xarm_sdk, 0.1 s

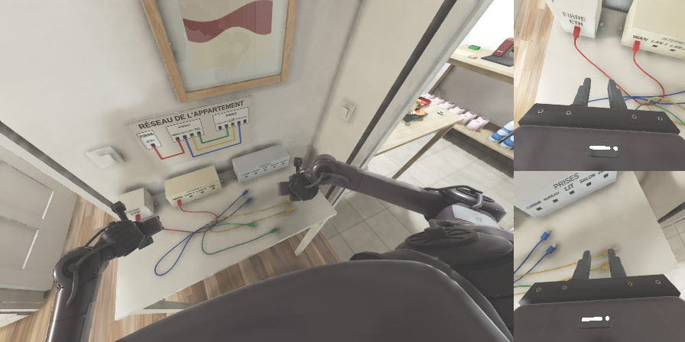R 449 -265 145, 49 -12 -87, -24 -97 -1, 30. L 449 261 145, 48 13 -87, 24 -97 -1, 30. Base. Head -18 51. Camera 128 -25 740, 60 -19 -78, -31 -95 0
right.set_servo_cartesian([449.5, -264.5, 145.4, -179.6, -30.0, -14.2])
right.set_gripper_position(230)
left.set_servo_cartesian([449.1, 261.0, 145.1, -179.7, -29.9, 13.9])
left.set_gripper_position(230)
base.move(0.0, 0.0, 0.0)
head.move(-18.1, 51.0)

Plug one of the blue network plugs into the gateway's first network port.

right.set_servo_cartesian([448.9, -265.3, 145.0, -179.5, -30.4, -14.3])
left.set_servo_cartesian([448.2, 259.7, 145.7, -179.5, -30.0, 13.8])
base.move(1.2, -17.0, -4.5)
